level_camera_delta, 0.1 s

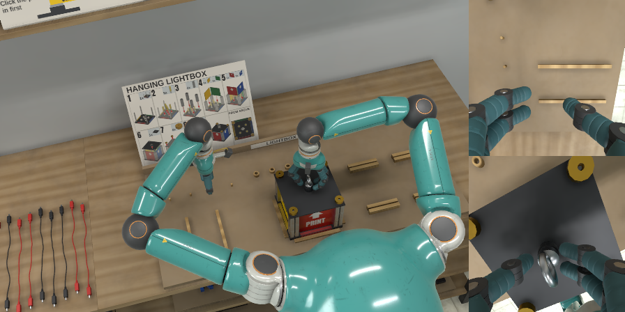R 113 1374 1007, 0 100 1, 98 0 -17, 28, tips 0 -23 146, 12 22 147, -12 22 146. L -182 1344 999, 0 100 0, 18 0 -98, 34, tips 0 26 146, 12 -25 147, -12 -25 146. Base. Camera 1549, -6 77 63, 100 8 0

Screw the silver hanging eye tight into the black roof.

R500500499500443500499t500500500i500500500m500500500 L500500500500500500499t500500500i500500500m500500500 B500500500
